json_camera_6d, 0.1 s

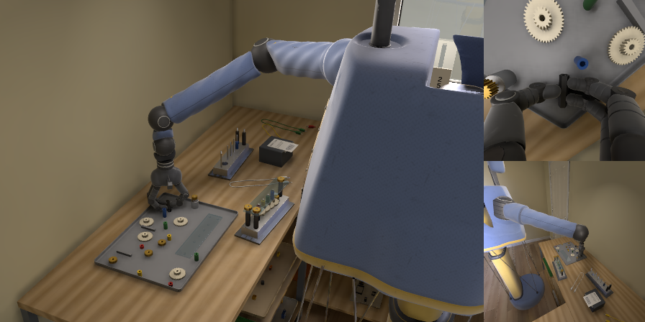R -274 172 1928, -2 86 50, -97 10 -21, 9, tips 0 -17 158, 15 14 160, -15 14 160. Base. Camera 1127, 1 -87 -50
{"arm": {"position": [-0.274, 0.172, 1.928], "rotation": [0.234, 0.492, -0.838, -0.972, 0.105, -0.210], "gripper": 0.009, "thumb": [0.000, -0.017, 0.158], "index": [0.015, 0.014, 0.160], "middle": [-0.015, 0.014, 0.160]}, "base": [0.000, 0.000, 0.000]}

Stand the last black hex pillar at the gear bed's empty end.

{"arm": {"position": [-0.274, 0.167, 1.925], "rotation": [0.234, 0.493, -0.838, -0.972, 0.105, -0.209], "gripper": 0.000, "thumb": [0.000, -0.015, 0.157], "index": [0.015, 0.012, 0.159], "middle": [-0.015, 0.012, 0.160]}, "base": [0.000, 0.000, 0.000]}
